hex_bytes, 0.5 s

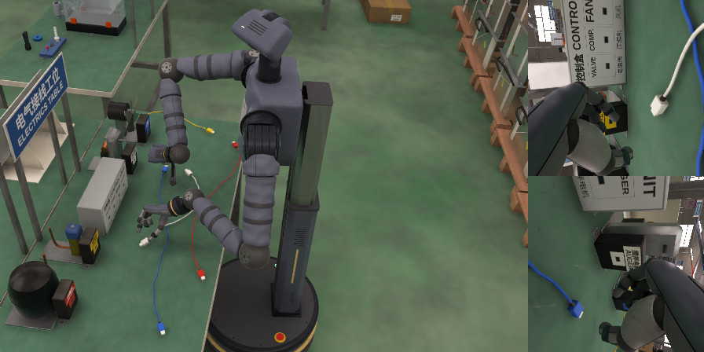R -303 1396 1659, 8 71 70, -99 0 10, 23, tips 15 21 124, 16 74 125, 6 44 75, -10 40 66, -22 39 59. L -308 1402 1273, -47 69 -55, 78 2 -63, 23, tips 15 -20 124, 15 -74 125, 6 -44 74, -10 -40 66, -22 -39 60. Base. Camera 1481, 5 66 75, 100 -7 0

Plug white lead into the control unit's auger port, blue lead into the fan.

7F68109B080E6F8826C2780080080080080080080080080080080080080080080095D7127D784A73A88CC15800800800800800800800800800800800800800800800800800800
